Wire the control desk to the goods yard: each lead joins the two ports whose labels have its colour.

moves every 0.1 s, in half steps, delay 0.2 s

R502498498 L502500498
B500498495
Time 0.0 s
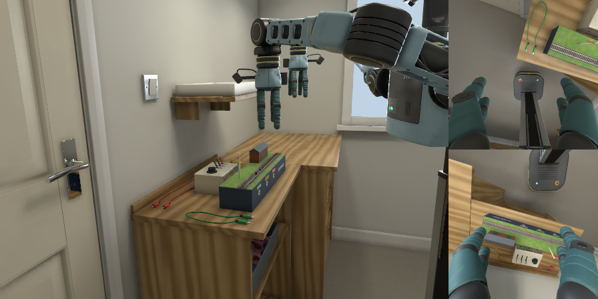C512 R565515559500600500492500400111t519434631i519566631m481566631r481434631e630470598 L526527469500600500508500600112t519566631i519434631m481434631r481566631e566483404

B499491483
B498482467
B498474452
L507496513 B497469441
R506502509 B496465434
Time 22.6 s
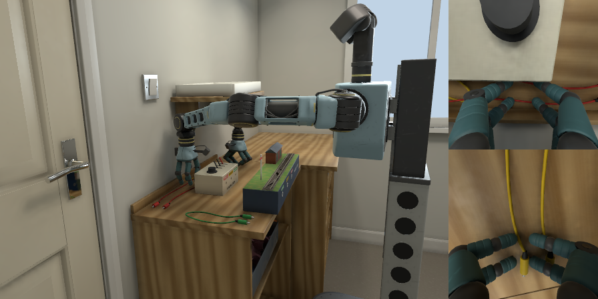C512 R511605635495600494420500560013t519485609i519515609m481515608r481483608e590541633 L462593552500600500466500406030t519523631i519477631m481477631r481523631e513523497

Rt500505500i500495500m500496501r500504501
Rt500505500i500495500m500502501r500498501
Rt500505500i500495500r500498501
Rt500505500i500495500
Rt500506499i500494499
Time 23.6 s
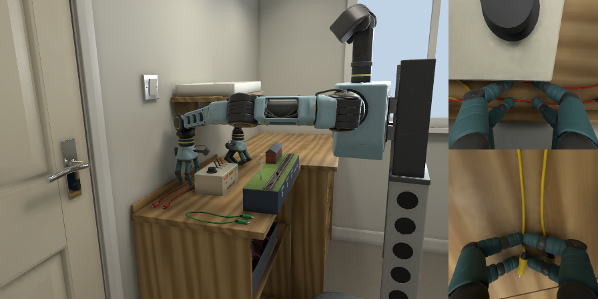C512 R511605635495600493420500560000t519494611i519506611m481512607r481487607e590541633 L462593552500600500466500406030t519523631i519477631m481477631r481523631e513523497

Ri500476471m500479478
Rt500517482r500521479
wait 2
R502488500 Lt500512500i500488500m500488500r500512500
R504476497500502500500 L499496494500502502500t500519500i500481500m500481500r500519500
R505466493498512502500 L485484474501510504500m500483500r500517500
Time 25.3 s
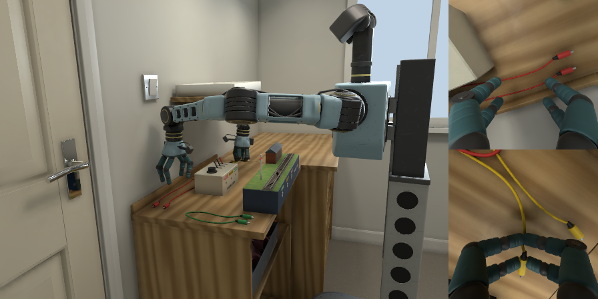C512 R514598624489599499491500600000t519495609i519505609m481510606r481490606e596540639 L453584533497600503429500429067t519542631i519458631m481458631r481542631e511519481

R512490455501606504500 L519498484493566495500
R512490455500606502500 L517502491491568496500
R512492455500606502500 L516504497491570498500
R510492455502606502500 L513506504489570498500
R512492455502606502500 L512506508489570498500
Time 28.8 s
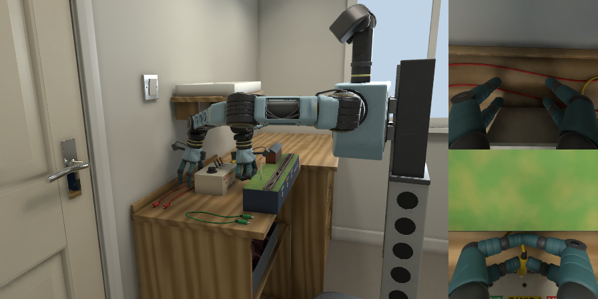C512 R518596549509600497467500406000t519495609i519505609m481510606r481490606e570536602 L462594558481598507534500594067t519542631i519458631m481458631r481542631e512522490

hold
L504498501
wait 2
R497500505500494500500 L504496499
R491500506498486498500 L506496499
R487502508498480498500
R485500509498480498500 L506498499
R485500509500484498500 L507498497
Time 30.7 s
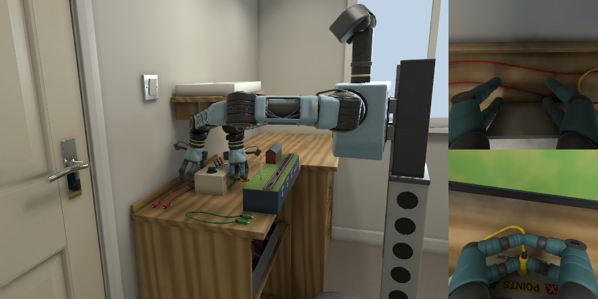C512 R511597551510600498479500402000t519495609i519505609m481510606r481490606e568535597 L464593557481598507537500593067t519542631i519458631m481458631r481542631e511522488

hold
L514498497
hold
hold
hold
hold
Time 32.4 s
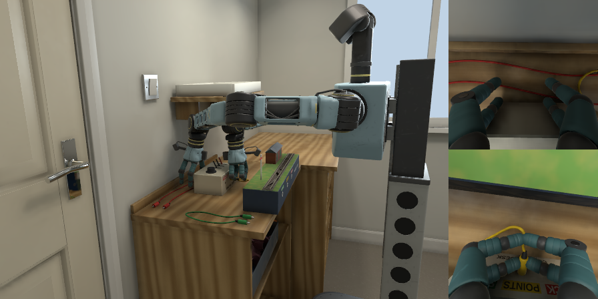C512 R511597551509600498479500402000t519495609i519505609m481510606r481490606e568535597 L464594557482598506535501594067t519542631i519458631m481458631r481542631e511522489

R504498501
Lr500499500
hold
hold
Rm500479479 Lr500499500
Rt500512487i500482479m500484485r500516485
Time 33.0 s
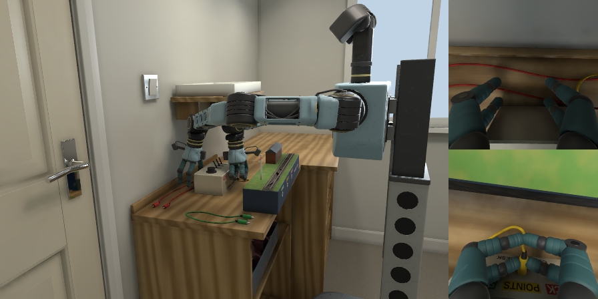C512 R511597552510599498479500402000t519495609i519505609m481510606r481490606e568535597 L462594558480598506534501594067t519542631i519458631m481457631r481543631e512522490

Rt500498496i500497493m500496496r500504496
Rt500487500i500512499m500508502r500492502
Rt500485502i500515501m500510503r500490503
Rt500488502i500515503m500510503r500490503
Rt500495501i500507502m500505502r500492502
Rt500499500i500503500m500501500
hold
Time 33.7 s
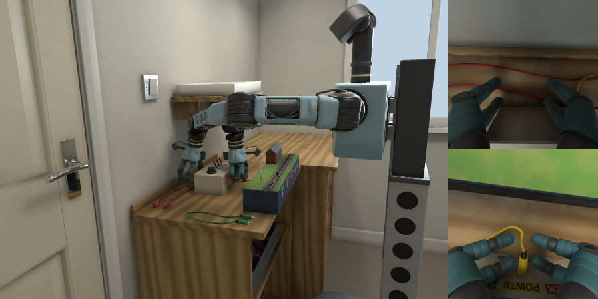C512 R511597552510600498479500402023t519480609i519519609m481520609r481480609e568535597 L462594558480598506534501594067t519542631i519458631m481457631r481543631e512522490

hold
hold
Rr500501500
R504498501
Rr500502499
Rr500502499
hold
Rr500502500
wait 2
R508476500 L496496491503496504500t500489500i500511500m500511500r500489500
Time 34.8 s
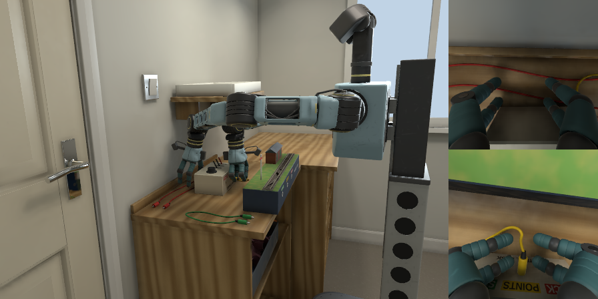C512 R511597552510599498479500402025t519480609i519521609m481520609r481480609e568535597 L462594558480598506534501594067t519542631i519458631m481457631r481543631e512522490

R512458498 L489492476503488506500t500488500i500512500m500512500r500488500
R514464497500504498500 L482484448504472509500t500488500i500512500m500512500r500488500
R511482496499506496500 L480476426502452512500t500490500i500512500m500512500r500488500
R509494496499510492500 L488468415501430508500t500495500i500505500m500505500r500495500
R509496496498512490500 L499464417500414500500t500496500i500505500m500505500r500495500
R510496498496514491500 L508458423501404494500t500496499i500505499m500506499r500494499
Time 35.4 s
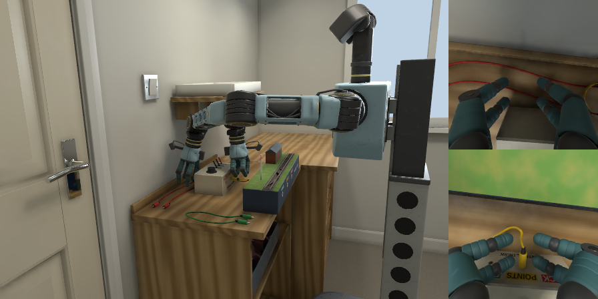C512 R513592551510599497477500403025t519480609i519521609m481520609r481480609e569533599 L459592551475597505522500598040t519527631i519471631m481471631r481529631e511520484

R512496498496516491500 L513458430502398489500t500488496i500517495m500517495r500483495
R512496498496516491500 L525456436504396487500t500496499i500505499m500506499r500494499e504476479
R511496496496518489500 L538458440504396487500t500503501i500497501m500497501r500503501
R510492490495518485500 L555460445506398489500
R509490484493520483500 L568464451506402491500
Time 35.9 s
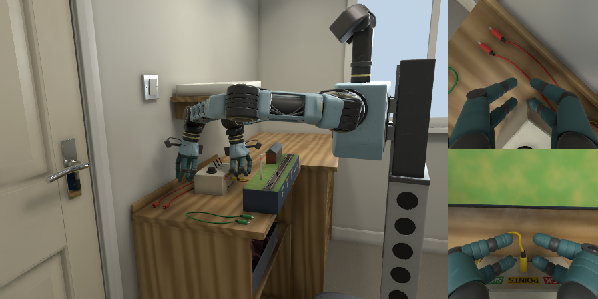C512 R514591550517598494468500405025t519480609i519521609m481520609r481480609e568533597 L460584536479598492459499591016t519517629i519484629m481484629r481516629e512516476

R507486474490520481500 L569470458507414493500
R504486469490518481500 L563478468505428493500
R503490475493512487500 L543486480503452495500
hold
L512496498
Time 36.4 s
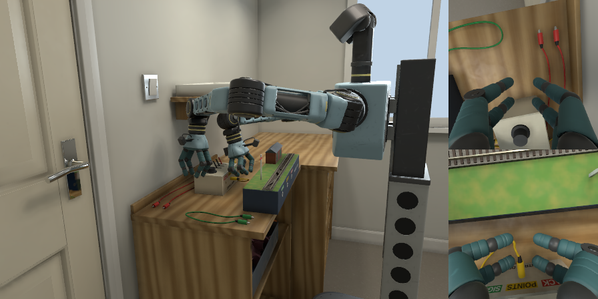C512 R516590547526596487457500410025t519480609i519521609m481520609r481480609e568534592 L470578526491599488415498552029t519523631i519477631m481477631r481523631e513512466

R502498500
hold
hold
hold
B500502501
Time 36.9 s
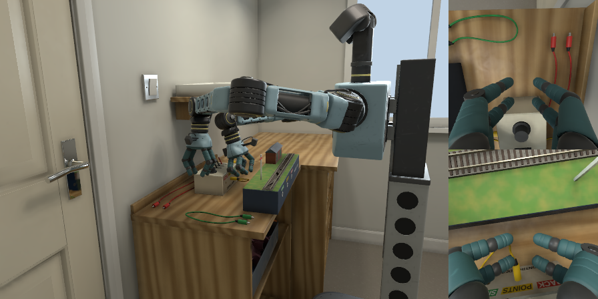C512 R515589544529594484453500412025t519480609i519521609m481520609r481480609e567534589 L474577525495599488408500538029t519523631i519477631m481477631r481523631e514512464

B500507502
B500515504
B500523507
B500531510
B500538512
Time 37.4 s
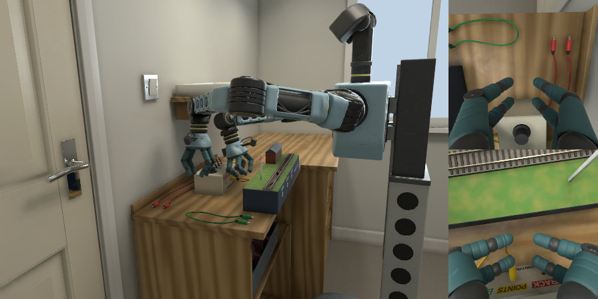C512 R515589543529594484454499411025t519480609i519521609m481520609r481480609e565534586 L474577523495599488407500538029t519523631i519477631m481477631r481523631e513512461

B499544514
B499549516
B500554517
B500557518
B499559519
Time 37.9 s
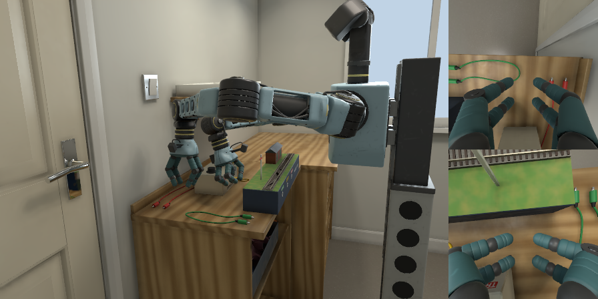C512 R504589517530594486458500409025t519480609i519521609m481520609r481480609e553534564 L464577495495599488406500533029t519523631i519477631m481477631r481523631e506512437

B499561520
B499562520
B499561519
B499559519
B500556518
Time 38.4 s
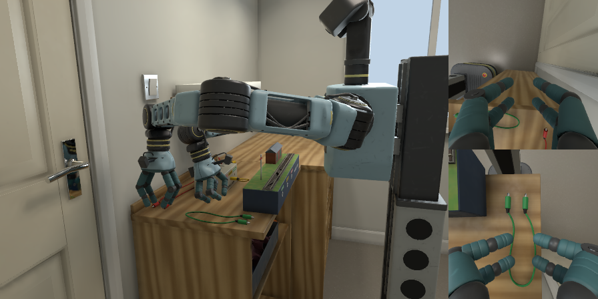C512 R490589479531594488465500406025t519480609i519521609m481520609r481480609e536534530 L452577454496599487404500526029t519523631i519477631m481477631r481523631e498512399

B500553517
B500548515
B499542513
B499536511
B500529509
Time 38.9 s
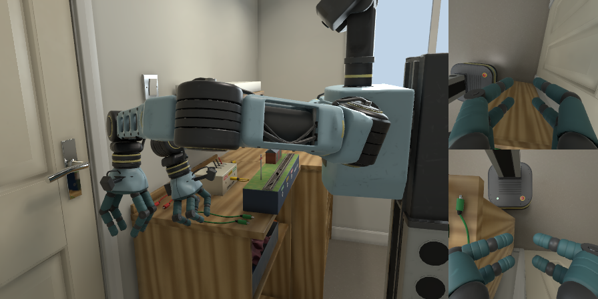C512 R479589443532594490471500404025t519480609i519521609m481520609r481480609e522534498 L443577416497599487402500520029t519523631i519477631m481477631r481523631e493512365

B500522507
B500514505
hold
hold
hold
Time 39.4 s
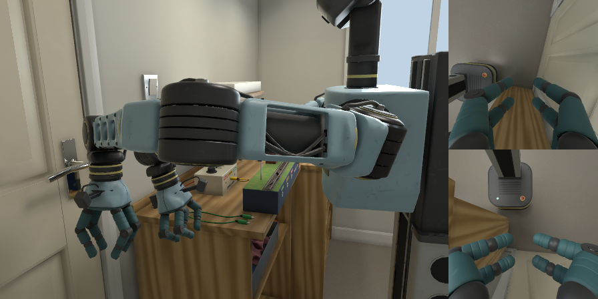C512 R476589426532594491474500403025t519480609i519521609m481520609r481480609e516534482 L440577398498599487401500517029t519523631i519477631m481477631r481523631e492512348

hold
hold
R496500533501486504500 L502498498502484500500
R487500574501470508500 L504498501504466499500
R479500616502452512500 L505496505506446499500
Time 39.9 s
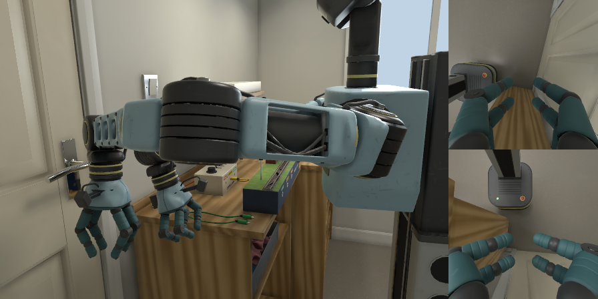C512 R476589426532594491474500403025t519480609i519521609m481520609r481480609e516534481 L440577398497599487401500517029t519523631i519477631m481477631r481523631e492512348

R474502641501440514500 L505496505506434501500
R470502654501432516500 L505496503506426501500
R467502661501430514500 L506496501506422501500
R468502663498428513500 L506498501506420501500
R466502665498428513500 L506498501507420503500
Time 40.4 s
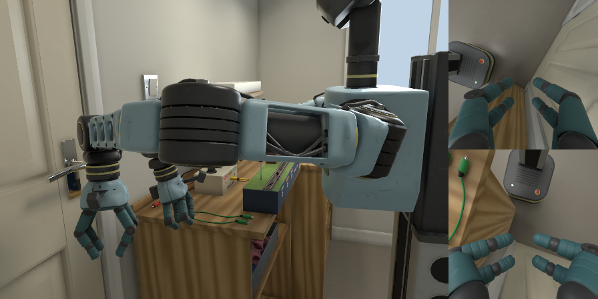C512 R472589444527596499500499400025t519480609i519521609m481520609r481480609e516532497 L441577398501599490401500488029t519523631i519477631m481477631r481523631e492512348

R466502665496428511500 L506496501505422503500
R466502663496428511500 L506496501505422503500e503494495
R466504663496428509500 L506496501503420504500
R466504663496428509500 L506498501503420504500
R467504659495430507500 L506498501503422504500
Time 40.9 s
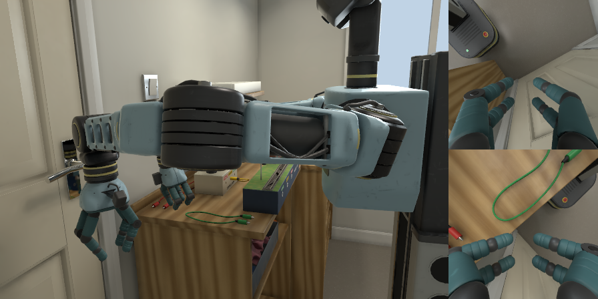C512 R463590480514599508552499415025t519480609i519521609m481520609r481480609e520530517 L441576398504600496425500433029t519523631i519477631m481477631r481523631e493513346

R467504651495434505500 L506496501503426504500
R471504628497442505500 L506496501503434504500
R476506600497454505500 L506496501501442504500
R482510568499466504500 L504498501501450504500
R487514541498476502500 L504498501501456504500
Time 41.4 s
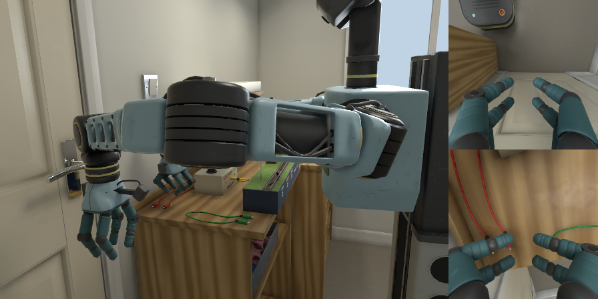C512 R456591511506599509585499448025t519480609i519521609m481520609r481480609e526530528 L442576398502600500469500405029t519523631i519477631m481477631r481523631e494512344

R491516518 L504498501500470502500
R494516501
hold
R499506494 L502498500500498500500
hold
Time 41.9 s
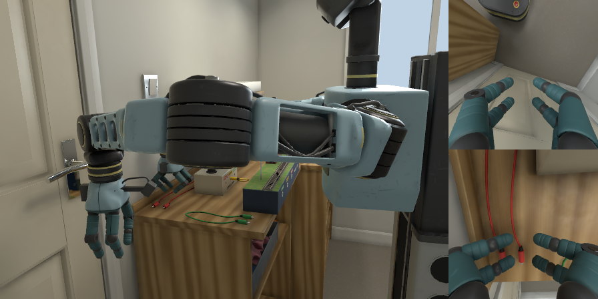C512 R453594520504600508593500462025t519480609i519521609m481520609r481480609e526531528 L443576399500600500496500400029t519523631i519477631m481477631r481523631e495511343

hold
hold
R516474479493498503500t500495501i500505501m500505501r500494501
R531456460487496507500t500484510i500518511m500518511r500482511
R534470455485494507500t500477519i500525522m500526522r500474522
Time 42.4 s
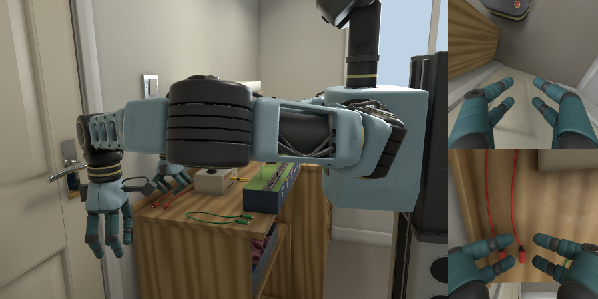C512 R452595519503600508593500463025t519480609i519521609m481520609r481480609e526531528 L443576399500600500497500400029t519523631i519477631m481477631r481523631e495511343

R528500464489496504500t500482518m500521519
R516516479492498501500i500512511
Rt500495504
hold
hold
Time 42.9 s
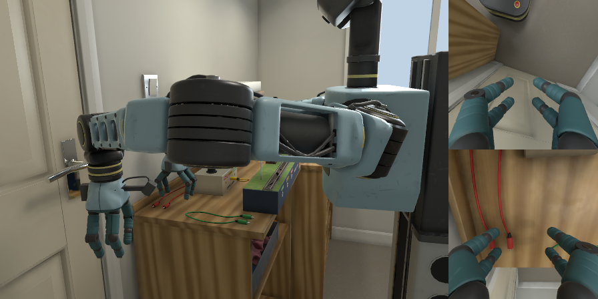C512 R456592512500600501594501465074t519456630i519546630m481546630r481454630e530531534 L443576399500600500497500400029t519523631i519477631m481477631r481523631e495511343

hold
hold
R502508502
R502516500 L502500500
R500520500
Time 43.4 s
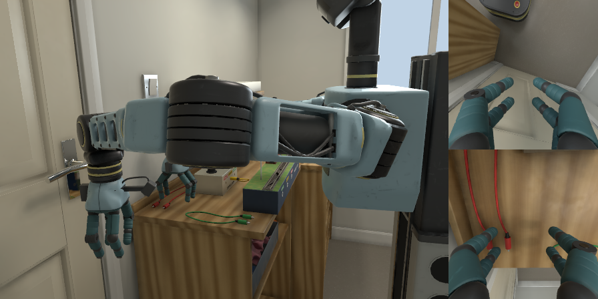C512 R457593512500600500594500465078t519453631i519547631m481547631r481453631e530531534 L443576399500600500497500400029t519523631i519477631m481477631r481523631e495511343

R498520500
R496520503
R498518502
R500518502
R502516502
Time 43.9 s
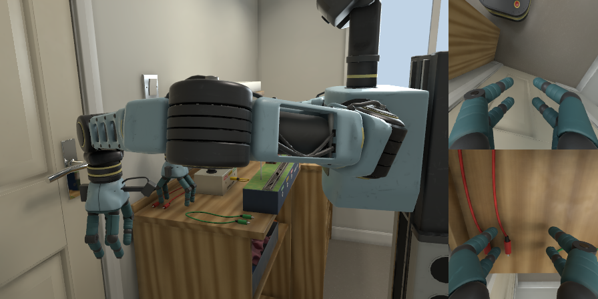C512 R456597512500600500594500465078t519453631i519547631m481547631r481453631e530533533 L443576398500600500497500400029t519523631i519477631m481477631r481523631e495511343

R502512502
hold
R502502500
hold
hold
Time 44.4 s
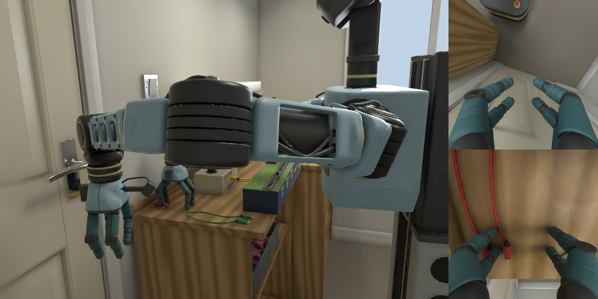C512 R456600512500600500594500465078t519453631i519547631m481547631r481453631e529534533 L443576398500600500497500400029t519523631i519477631m481477631r481523631e495511343

hold
R511500496
R521500494
R527498493
R529498491
R523498494
R513500495
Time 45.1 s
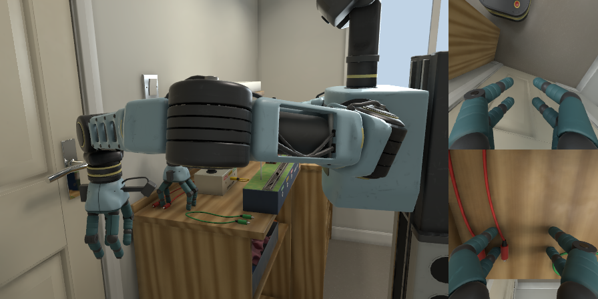C512 R457600511500600500594500465078t519452631i519547631m481547631r481453631e531534534 L443576398500600500497500400029t519523631i519477631m481477631r481523631e495511343

hold
hold
hold
hold
hold
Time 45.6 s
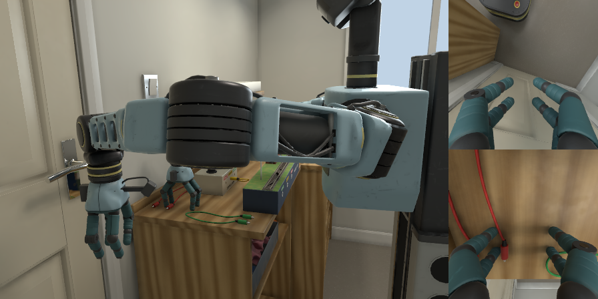C512 R460600510500600500594500465078t519452631i519547631m481547631r481453631e532534536 L443576398500600500497500400029t519523631i519477631m481477631r481523631e495511343

R512498498t500507495i500492492m500491490r500508491
R519496494t500513486i500488486m500486485r500513486
R519488494t500517483i500483483m500484483r500517483
R511478496t500513486i500487486m500488487r500513486
R504474499t500509491i500490490m500491491r500509490
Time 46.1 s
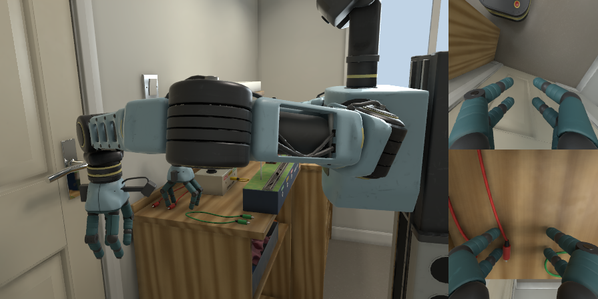C512 R461600510500600500594500465063t519460626i519540625m481539624r481460625e533534537 L443576398500600500497500400029t519523631i519477631m481477631r481523631e495511343

R498474502t500508495i500492494m500492495r500508494
R495480507502500500500t500504498i500496498m500496498r500504498
R494486511504500497500t500504497i500492496m500492496r500508496
R490492514t500503499i500499499m500496499r500504499
R488496514506500497500t500505497i500493496m500493496r500507496
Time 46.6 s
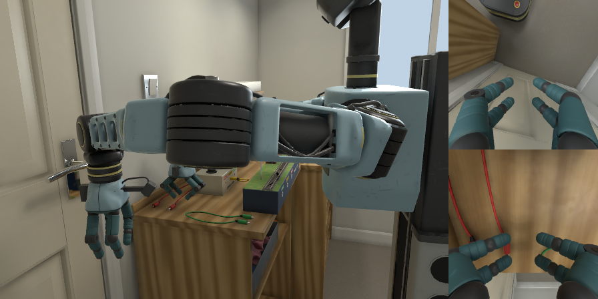C512 R462596510500600500594500465030t519477610i519524610m481524610r481476610e533532538 L443576398500600500497500400029t519523631i519477631m481477631r481523631e495511343

R488498514506500499500t500510494i500486491m500487491r500513491
R488500514506500499500t500500501i500500501m500501501r500499501
R489500516506500499500
R487500517506500499500
R487498517506500499500t500498501
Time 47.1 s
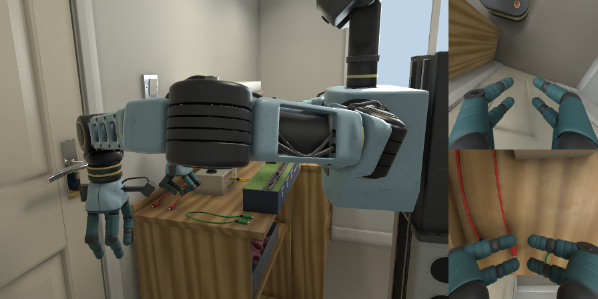C512 R460595513502600503594500465013t519484607i519513604m481513604r481487604e531532535 L443576399500600500497500400029t519523631i519477631m481477631r481523631e495511343

R489498516506500499500
R492498510
hold
hold
hold
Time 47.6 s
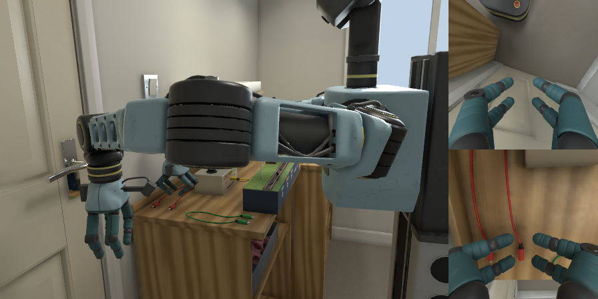C512 R457595516503600507594500465023t519480609i519520609m481519609r481480609e529531533 L443576399500600500497500400029t519523631i519477631m481477631r481523631e495511343

hold
R499514496
R496526491502500500500
R493538487
R493540485
R496536489
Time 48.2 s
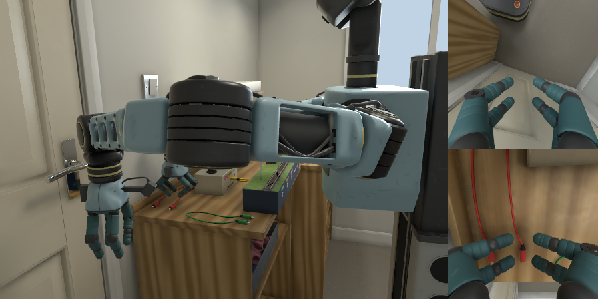C512 R456597516503600508594500465024t519480609i519520609m481520609r481480609e528532531 L443576399500600500497500400029t519523631i519477631m481477631r481523631e495511343

R499528494
R502524498
R502520500
R502514500
hold
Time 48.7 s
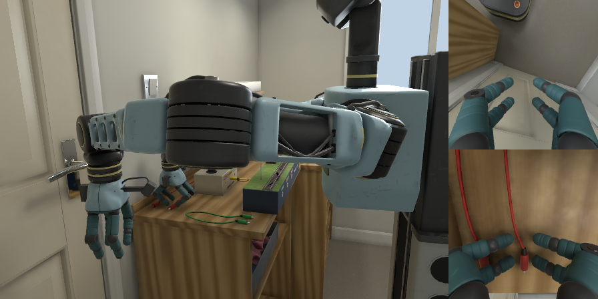C512 R455603514503600509594500465024t519480609i519520609m481520609r481480609e526535528 L443576398500600500497500400029t519523631i519477631m481477631r481523631e495511343

hold
R502504502m500501501
hold
Rr500499501
Rt500505500i500495500m500496501r500504501
R502502502
Rt500505500i500495500m500496501r500504501
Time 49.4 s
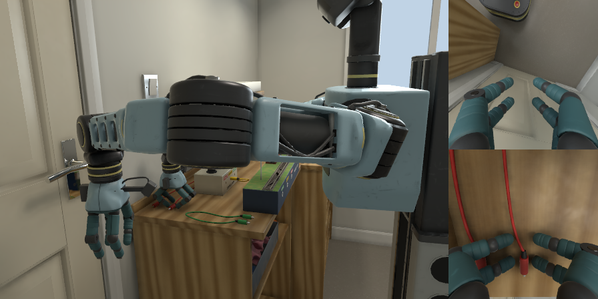C512 R455605514503600508594500465024t519480609i519520609m481520608r481480608e526536528 L443576398500600500497500400029t519523631i519477631m481477631r481523631e495511343

Rt500505500i500495500m500496501r500504501
Rt500505500i500495500m500496501r500504501
Rt500505500i500495500m500496501r500504501
Rt500505500i500495500m500500501r500504501
Rt500505500i500495500r500499501
